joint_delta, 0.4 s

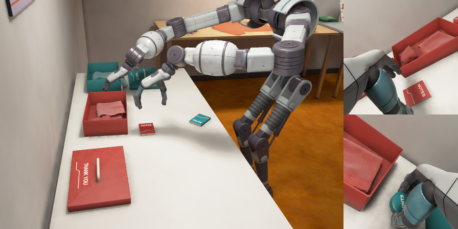R joints 95 28 -84 71 41 -62 64, 939 -133 27, 0 -1 -100, 98 -18 0, 53, tips 22 20 153, 30 94 154, 6 94 155. L joints 105 52 -89 95 58 -56 45, 841 258 147, 0 0 -100, -99 12 0, 93, tips 21 -1 153, 30 -114 155, 6 -115 155. Torso joints 464. Base. Camera 1205 1530 789, -30 -83 -47, -94 33 2

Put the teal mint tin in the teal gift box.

R529519507526526473484486t501514498i500492499m500494499 L502501501501500498500501t500500500i500500500m500500500 T499 B500500500
